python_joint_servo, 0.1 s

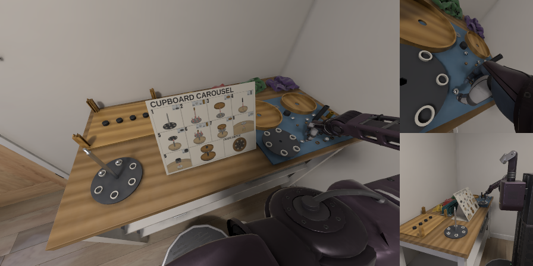R joints 57 113 -92 92 70 -28 50, 252 -648 58, 0 0 -100, 64 -77 0, 15, tips 13 20 104, 13 59 105, 5 36 62, -9 34 55, -18 33 50. Torso joints 648. Base. Head -26 49. Camera 119 -39 526, 59 -29 -75, -45 -90 0
arm.servo_j([1.001, 1.975, -1.600, 1.601, 1.224, -0.484, 0.873])
arm.gripper.move(0.015)
arm.move_thumb(0.013, 0.020, 0.104)
arm.move_index(0.013, 0.059, 0.105)
arm.move_middle(0.005, 0.036, 0.062)
arm.move_ring(-0.009, 0.034, 0.055)
arm.move_little(-0.018, 0.033, 0.050)
torso.move(0.648)
base.move(0.000, 0.000, 0.000)
head.move(-0.462, 0.849)

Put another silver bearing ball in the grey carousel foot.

arm.servo_j([1.003, 1.960, -1.626, 1.588, 1.204, -0.463, 0.896])
arm.move_index(0.013, 0.059, 0.106)
